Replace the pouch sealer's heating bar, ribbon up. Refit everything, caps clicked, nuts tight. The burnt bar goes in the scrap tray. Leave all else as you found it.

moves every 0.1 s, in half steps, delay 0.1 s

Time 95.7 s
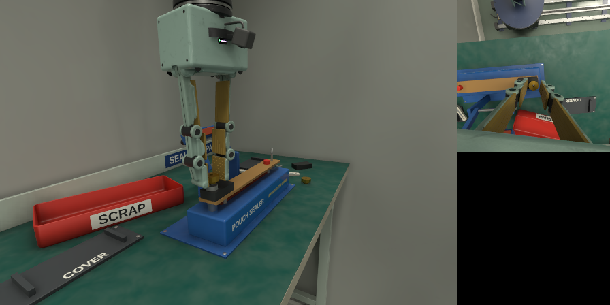C513 R492526354500600500424500434036e540336333

R500500500500582500500
R500500500500582500500
R500500500500582500500
R500500500500580500500
R500500500500580500500
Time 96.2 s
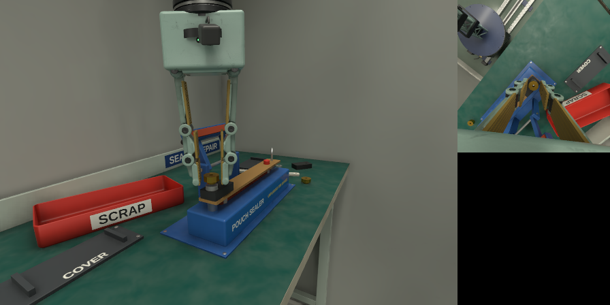C513 R492526354500600500400500505036e540336333

R500500500500582500500
R500500500500582500500
R500500500500582500500
R500500500500580500500
R500500500500582500500
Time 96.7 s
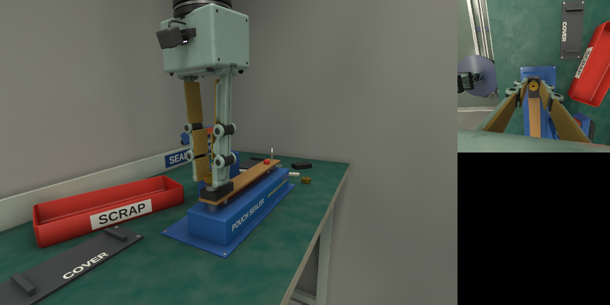C513 R492526354500600500431500573036e540336333

R500500500500582500500
R500500500500574500500
R500500500500544500500
hold
hold
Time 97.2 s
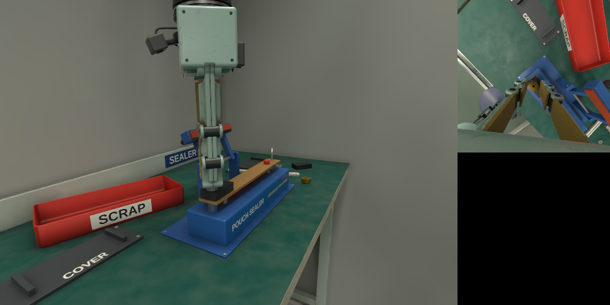C513 R492526354500600500482500598036e540336333

R500500500500498500464
hold
hold
hold
R500500500
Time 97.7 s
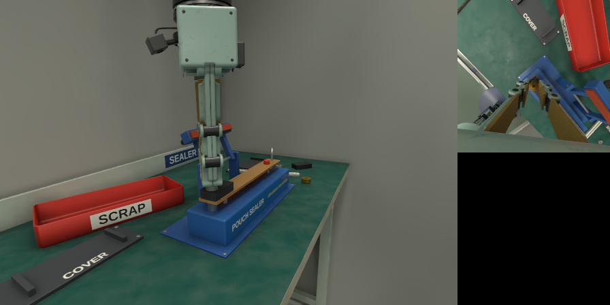C513 R492526354500600500482500598025e540336333

hold
hold
R500500500500480502500
R500498500500448502500
R500498500500426500500
R500498500500420500500
